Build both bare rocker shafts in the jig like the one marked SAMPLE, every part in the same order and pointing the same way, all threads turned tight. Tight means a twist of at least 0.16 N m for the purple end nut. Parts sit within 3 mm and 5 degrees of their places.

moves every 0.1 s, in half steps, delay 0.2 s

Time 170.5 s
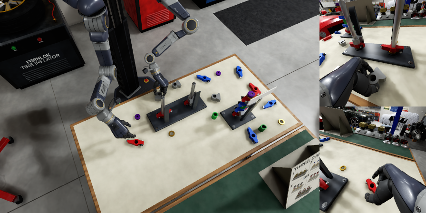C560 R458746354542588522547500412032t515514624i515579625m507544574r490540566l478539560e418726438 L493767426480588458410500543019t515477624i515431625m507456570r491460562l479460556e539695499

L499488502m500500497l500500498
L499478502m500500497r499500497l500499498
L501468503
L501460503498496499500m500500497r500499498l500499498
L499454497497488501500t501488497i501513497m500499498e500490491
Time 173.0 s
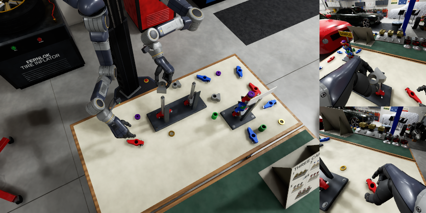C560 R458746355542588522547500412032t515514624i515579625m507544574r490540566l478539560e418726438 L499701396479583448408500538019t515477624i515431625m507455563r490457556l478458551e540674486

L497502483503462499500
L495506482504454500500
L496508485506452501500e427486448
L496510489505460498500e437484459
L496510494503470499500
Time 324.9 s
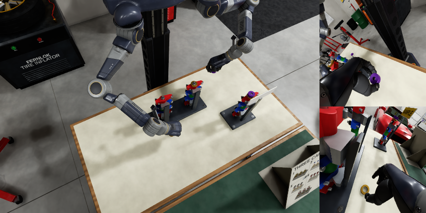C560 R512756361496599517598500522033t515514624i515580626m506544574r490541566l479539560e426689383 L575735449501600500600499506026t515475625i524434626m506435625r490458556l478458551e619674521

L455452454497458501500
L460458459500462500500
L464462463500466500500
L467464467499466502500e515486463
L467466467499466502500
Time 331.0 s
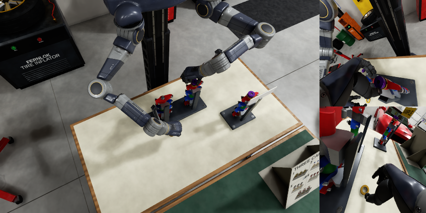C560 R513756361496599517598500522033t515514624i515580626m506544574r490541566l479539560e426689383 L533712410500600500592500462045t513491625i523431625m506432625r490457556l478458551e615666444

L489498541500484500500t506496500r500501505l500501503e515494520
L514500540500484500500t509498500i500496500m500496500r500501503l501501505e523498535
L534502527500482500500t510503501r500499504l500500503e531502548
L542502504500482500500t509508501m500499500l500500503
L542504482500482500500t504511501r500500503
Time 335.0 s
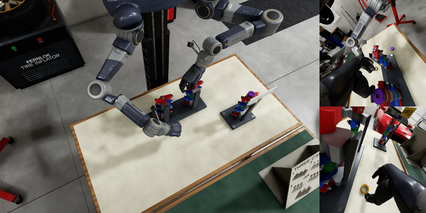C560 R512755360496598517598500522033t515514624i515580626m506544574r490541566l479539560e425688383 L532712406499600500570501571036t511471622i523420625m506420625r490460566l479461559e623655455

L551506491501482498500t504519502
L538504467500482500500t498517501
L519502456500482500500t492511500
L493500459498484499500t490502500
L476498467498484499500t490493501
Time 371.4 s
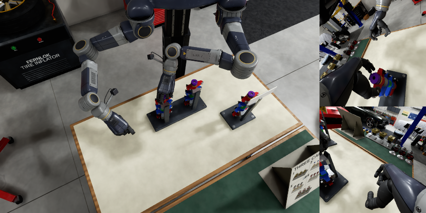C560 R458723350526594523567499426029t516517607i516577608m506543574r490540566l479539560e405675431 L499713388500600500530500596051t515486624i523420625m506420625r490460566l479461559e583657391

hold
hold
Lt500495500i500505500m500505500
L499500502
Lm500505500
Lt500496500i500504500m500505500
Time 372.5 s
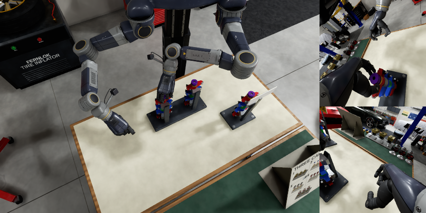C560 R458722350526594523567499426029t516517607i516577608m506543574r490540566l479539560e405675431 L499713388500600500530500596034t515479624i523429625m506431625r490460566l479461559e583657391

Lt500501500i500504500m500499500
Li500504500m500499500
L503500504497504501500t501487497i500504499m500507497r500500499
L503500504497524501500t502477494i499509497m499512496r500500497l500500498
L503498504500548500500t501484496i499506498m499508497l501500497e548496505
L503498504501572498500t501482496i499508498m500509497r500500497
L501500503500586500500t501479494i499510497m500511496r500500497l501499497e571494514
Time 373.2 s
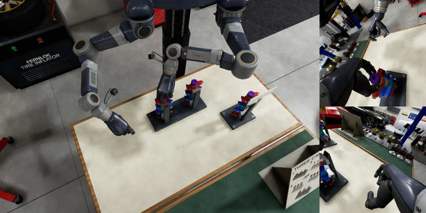C560 R458722350526594523567499426029t516517607i516577608m506543574r490540566l479539560e406675431 L499713388500600499541501591027t515476624i524434625m506434625r491460564l479461558e589657392

L501498503499584502500t501476493i498512497m500512496e565482513
L503498504501578503500t501473491i498513496m500514495r499500497l500500498
L503498504502574501500t502468488i498516495m499516493l500500498e527498508
L501498503500574500500r500499497l500500498
L501498503500574500500t502469489l500499498
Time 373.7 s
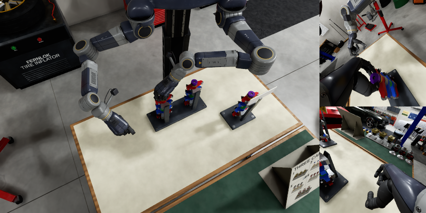C560 R458723350526594523567499426029t516517607i516577608m506543574r490540566l479539560e405675431 L499713388500600500592500539026t516474624i524433625m506434625r490460559l479461554e602655395

L503498504500578500500t502471490
L503498504500584500500t501479494i498512497m501511496r499499499l500499499
L503498504500590500500l500499499
L503498504499594502500r500499499
L503498504499590502500r500499499l500499499
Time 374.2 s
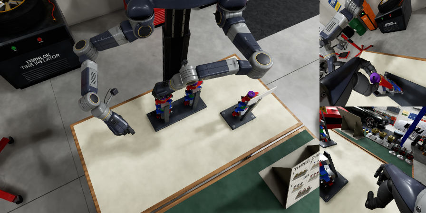C560 R458723350526594523567499426029t516517607i516577608m506543574r490540566l479539560e406675431 L499713388501600500595500467026t515474624i525433625m505434625r490459557l479459552e596665394

L505498504500578500500r500498499e425494491
L505498504498552499500t500477493i497513496m500512495
L506498505498524499500t500474491i497515495m500512495
Lt499471489i498517494m500513494
Lt499469488i498518494
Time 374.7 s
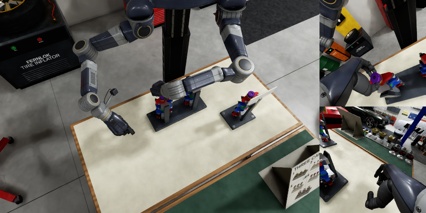C560 R458723350526594523567499426029t516517607i516577608m506543574r490540566l479539560e406675431 L499713388499600500555500417025t517474624i523432625m505436625r490457556l478458551e581666392

L503498504500500500500m501514494
Li498518494
hold
L505498504
hold
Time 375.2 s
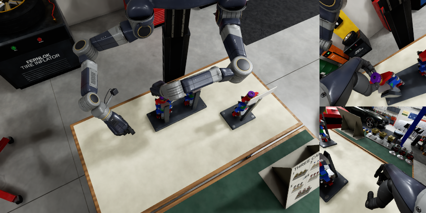C560 R458723350526594523567499426029t516517607i516577608m506543574r490540566l479539560e406675431 L498713388499600501555501416024t516474624i523433625m506436625r490457556l478458551e581666392

L503498504500500500500
hold
Lt498470489m500513494
hold
Lt499480493i499512496m500509496
L506498505496502498500t500495499i500503499m500502499
L510498507497502496500t501501500i500499500m500499500
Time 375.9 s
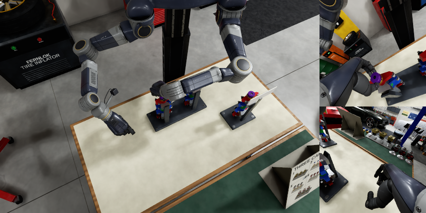C560 R458723350526594523567499426029t516517607i516577608m506543574r490540566l479539560e406675431 L498713388499600501555502416024t515474624i524433625m506436625r490457556l478458551e581666392

L509498504497500496500t501502500i499498500m500498500
L507498503498488499500t501502500i500496500m500497500
L505500503498456499500t501504500i500495500m500494500r500501501l500500501
L504500502498428499500t500512500i500489500m500486499r500502504l500502504e567506508
L504500502500416500500t500510500i500492500m500488500l501503504
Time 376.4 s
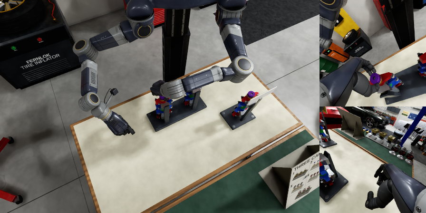C560 R458722350526594523567499426029t516517607i516577608m506543574r490540566l479539560e406675431 L499713388500600500560500420032t516477624i524429625m506432626r490457556l478458551e582666392

L504498502499412502500t499505500m500494500r500502506l500501504e570486511
L501498503499412502500r500500504l501500502
L501498503499416502500r500500504l501500502
L500498504500420500500r500500502l500500502
L500498504500426500500r500500502l500500502e504480500
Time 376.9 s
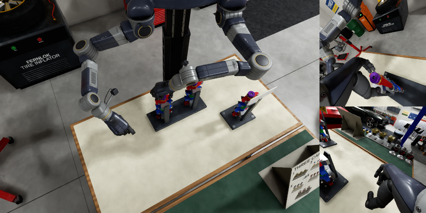C560 R458722350526594523567499426029t516517607i516577608m506543574r490540566l479539560e406675431 L500713388501600499599499487052t515487624i524420625m506420625r490459563l478460556e600664395

L501498503499452502500r500500502l500500502
L502498501501482503500
hold
Ll501500501
hold
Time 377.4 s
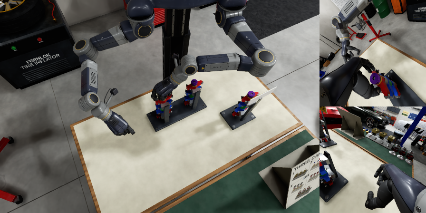C560 R458723350526594523567499426029t516517607i516577608m506543574r490540566l479539560e406675431 L499713388500600500595500530052t515487624i524420625m506420625r490459566l478461559e603660396

hold
hold
L503500504
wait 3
Lt500495500i500505500m500505500
hold
Lt500495500i500505500m500505500
Lt500496500i500505500m500505500
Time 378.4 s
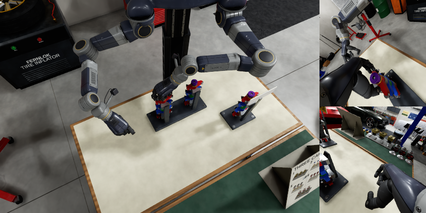C560 R458723350526594523567499426029t516517607i516577608m506543574r490540566l479539560e406675431 L499713388500600500595500530044t515483624i524424625m506424625r490459566l479461559e603660396

Lt500496500i500505500m500505500
Lt500496500i500505500m500505500
Lt500496500i500505500m500505500
Lt500496500i500505500m500505500
Lt500496500i500501500m500501500
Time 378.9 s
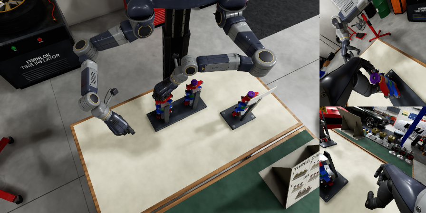C560 R458723350526594523567499426029t516517607i516577608m506543574r490540566l479539560e406675431 L499713388500600500595500530033t515478624i524430625m506431625r490459566l479461559e603660396

L503500504t500499500i500501500m500501500
Lt501487497i499507498m500507497r500500499l500500499
L503500504500504500500t502475492i498514496m499513495r500500497l500500497
L503500504500526500500t503468487i498518494m499517492
L503500504500550500500t503469488m500516493r500500497l501500497
L501500503500568500500t501469488i497519494m500517493r500500497
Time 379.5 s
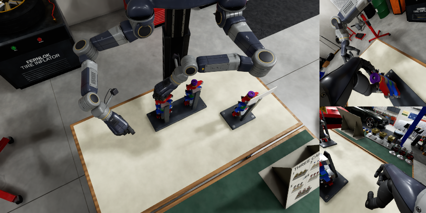C560 R458723350526594523567499426029t516517607i516577608m506543574r490540566l479539560e406675431 L500713388500600500596500527026t516474624i524433625m506433625r490459564l479461557e603660396

L500498504500578500500m500516494r500500497l500500498
L502498505500588500500t496469488m500515494r500500497l500500498e447552495
L505500509500598500500
L506500512500600500500t495469488i499521493m500512495r500499497l500499498
L507500512501590498500e417488487
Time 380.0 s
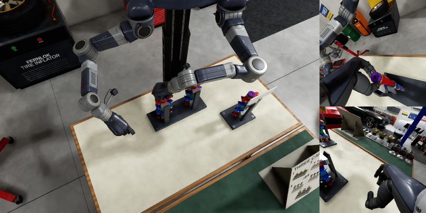C560 R458723350526594523567499426029t516517607i516577608m506543574r490540566l479539560e406675431 L499713387500600500591500460024t521473624i522431626m505437624r490460560l479460554e597669395

L508498511501568498500t491470488m501511495l500499498e434482491
L510498511501536498500t496470488i498523493m502509496r499499498
L514498513t500470488i498525492m501509497l500499499
Lt510473489i498522493m500510495r499499499
hold
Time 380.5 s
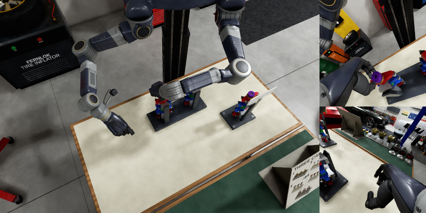C560 R457723350526594523567499426029t516517607i516577608m506543574r490540566l479539560e405675431 L497713387499600500555501417011t506464621i523433625m506443623r490458556l478459551e581669393

L514498507t507486496i499512497m500505498
L506498505498504495500t501498500i500501500m501500500
L502494505t500501500i500499500m500498500
L503484504t500502500i500498500m500496500
L504464506t500503500i500497500m500496500
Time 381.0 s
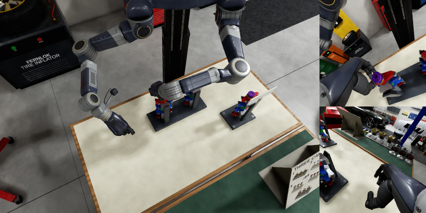C560 R458722350526594523567499426029t516517607i516577608m506543574r490540566l479539560e405675431 L497713388500600499554500416013t505466622i523432626m506443623r490458556l478458551e579668393

L506440512t503507500i500494499m500490500r500501502l500501501
L514422527t506518502i500486499m500481501r500501504e512462494
L528414553t507525503i500480500m500474502l501502505e535462497
L538422569t506521502i500485500m501480501r500501506l501501504e545468499
L538438569t504512501i500493500m501489501e541482502
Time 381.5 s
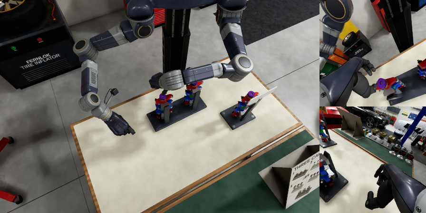C560 R458723350526594523567499426029t516517607i516577608m506543574r490540566l479539560e406675431 L500696394501600499554499416050t510484624i523417626m506422625r490459559l478460553e582661392

L531456557t503505500i500499500r500501505l500500502
L521474539r500500502
L511488523m500499500r500500502l500500502
hold
L503498504l501500502
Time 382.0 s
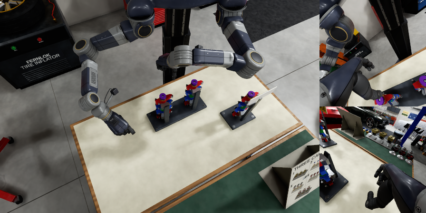C560 R458722350526594523567499426029t516517607i516577608m506543574r490540566l479539560e406675431 L507686406501600499554499416071t515496624i523410626m507410626r490460565l478461557e589658392

hold
hold
L497506492500482500500t500493500i500506500m500508500
L492512479502464501500t500497500i500501500m500501500
L489520468502450501500t501486500i500506500m500506499r500500498l500500499e531504506
L487526463499440502500t500496500m500505500r501500500l500500501e534504507
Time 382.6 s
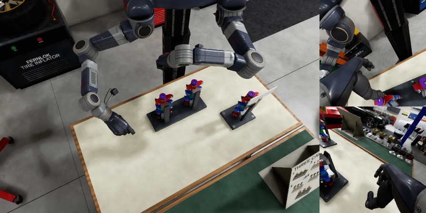C560 R458722350526594523567499426029t516517607i516577608m506543574r490540566l479539560e406675431 L506687405501600500561499421064t515493624i523413626m507414626r490460566l479461559e592659393

L485534462499436502500t500497500e538508509
L487540463499438502500i500504500m500503500r500500501l500500501e531506508
L488544465500444500500t500488499i500505500m500505499r499500499l500500499
L490546471500452500500t500499500i500502500m500501500r499500500l500501500
L491548478499462502500t500502500
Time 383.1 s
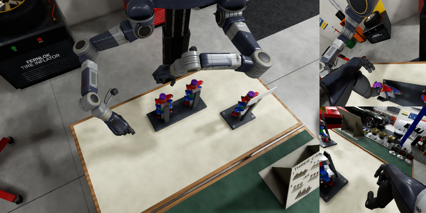C560 R458723350526594523567499426029t516517607i516577608m506543574r490540566l479539560e405675431 L502696394500600500594500465052t515486625i523419626m506420625r490460566l479461560e600660395

L494548484497470501500
L498546490498480499500
L500540496500488500500e501512503
L501530498
L502522501
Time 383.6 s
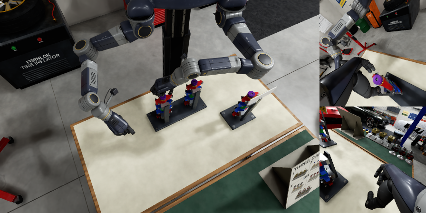C560 R458722350526594523567499426029t516517607i516577608m506543574r490540566l479539560e406675431 L500709389500600500600500494050t515486624i523420626m506420625r490460566l478461560e602664396

L501512503498498499500
L501502503
hold
hold
hold
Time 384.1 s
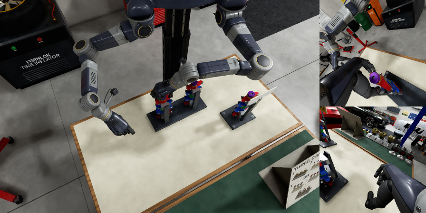C560 R458723350526594523567499426029t516517607i516577608m506543574r490540566l479539560e406675431 L500713388501600500600499496051t515486624i523420626m506420625r490460566l478461560e602665396

hold
L502498501
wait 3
L501498503t500495500i500505500m500505500
L500498504501500503500
Lt500495500i500506500m500505500
Lt500496500i500506500m500505500
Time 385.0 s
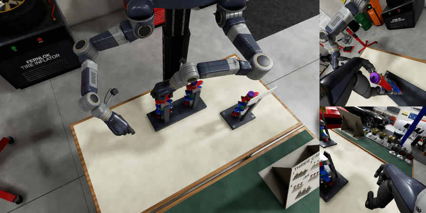C560 R458722350526594523567499426029t516517607i516577608m506543574r490540566l479539560e406675431 L500713388500600500600500496046t515483625i523423626m506423625r490460566l478461560e602666396

Lt500496500i500506500m500505500
Lt500496500i500506500m500505500
Lt500496500i500506500m500505500
Lt500495500i500502500m500505500
Lt500499500i500503500m500501500
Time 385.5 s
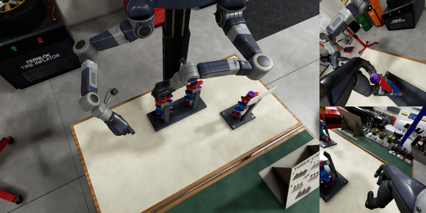C560 R458723350526594523567499426029t516517607i516577608m506543574r490540566l479539560e406675431 L499713388499600500600501496031t515477625i524431626m506431625r490460566l478461560e602666396

Lt501487497i499508498m500505498r500500499l501499498
Lt502475492i498515495m499511495r500500497l501500497
L503500504500506500500t503467487i498519493m499516493l501500497
L501500503500528500500r500500497l501500497
L502498501498554499500t502468488i497520494m500517494r500500497
L501498503498580499500m500516494r500500497l501500498e448512489
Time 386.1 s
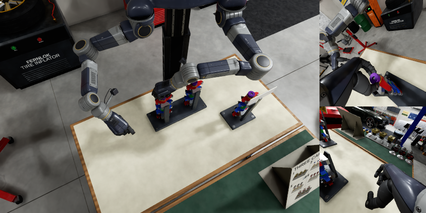C560 R458722350526594523567499426029t516517607i516577608m506543574r490540566l479539560e406675431 L499713388500600500600500492026t517474624i524433626m506433625r490460563l479461557e602666396

L502500505500598500500i497521493m500515494r500500497l500500498
L504500506500596500500
L506498507500584500500t492469487i498522492m500512494r500499497l500499498e423488490
L508498511500554500500e450486494
Lt483470488i498523492m501509496l500499498
